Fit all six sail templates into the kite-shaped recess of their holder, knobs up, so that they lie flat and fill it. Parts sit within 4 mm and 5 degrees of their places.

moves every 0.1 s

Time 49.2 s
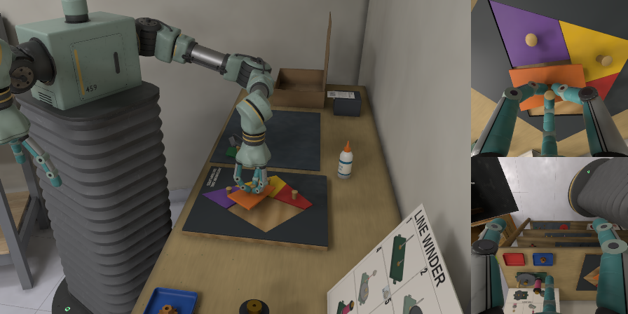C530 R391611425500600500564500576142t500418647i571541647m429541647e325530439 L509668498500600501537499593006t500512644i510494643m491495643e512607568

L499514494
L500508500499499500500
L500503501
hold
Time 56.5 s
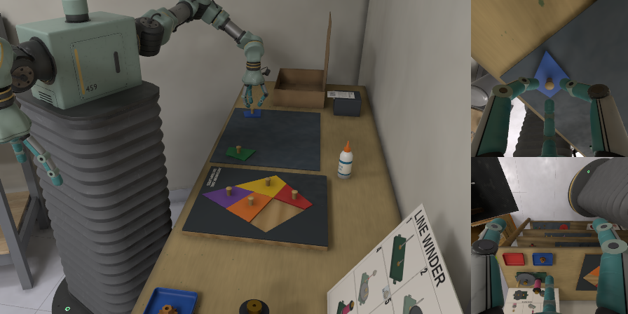C530 R391611425500600500564500576142t500418647i571541647m429541647e325530439 L517671670500600500596500473037t500526646i523486646m477487646e461570675

L497519499t500488500i491506500m510506500
L498517499i490505500m509505500
L499510500t500492497i489506495m510506495
Lt500480489i476514483m524514483
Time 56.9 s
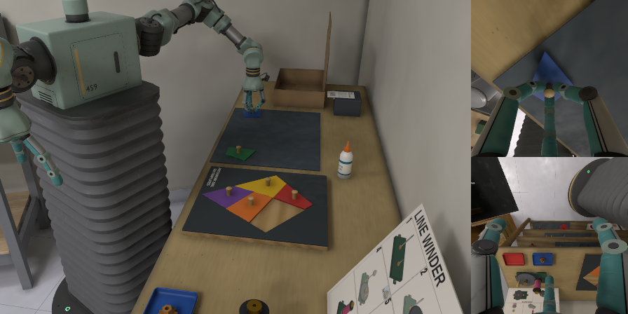C530 R391611425500600500564500576142t500418647i571541647m429541647e325530439 L517677670500600500596500473012t500514646i512493646m488493646e463572674

L499500500t500471480i467519469m534519469
Lt500470478i466519467m534519467
Lt500471479i467519469m534519468
Lt500472480
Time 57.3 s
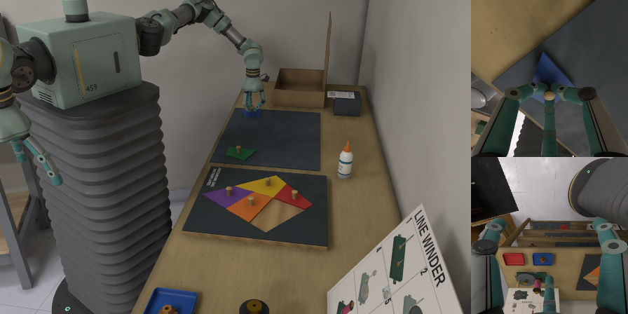C530 R391611425500600500564500576142t500418647i571541647m429541647e325530439 L517677670500600500596500473007t500511644i510494644m490495644e464572674

Li467520469
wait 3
L498499499
hold
L498499499
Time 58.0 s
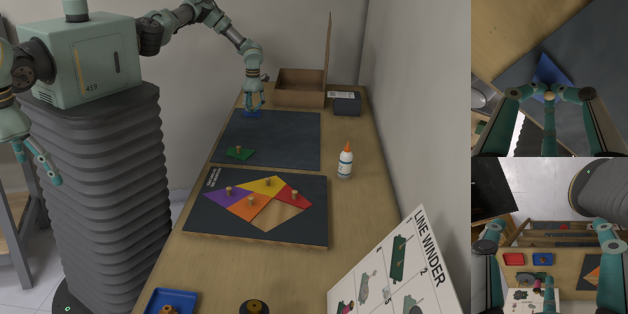C530 R391611425500600500564500576142t500418647i571541647m429541647e325530439 L517677670500600500596500473007t500511644i510494644m490495644e464572674

hold
hold
L499487500
L499475498e488492504
L499465492500499500500
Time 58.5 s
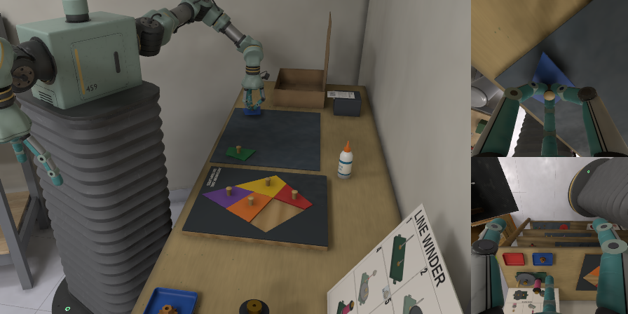C530 R391611426500600500564500576142t500418647i571541647m429541647e325530439 L517673670500600500596500473007t500511644i510494644m490495644e462571674

L499464483500498500500
L499471468500497500500
L499480453500495500500
L500489438500494500500m534518469
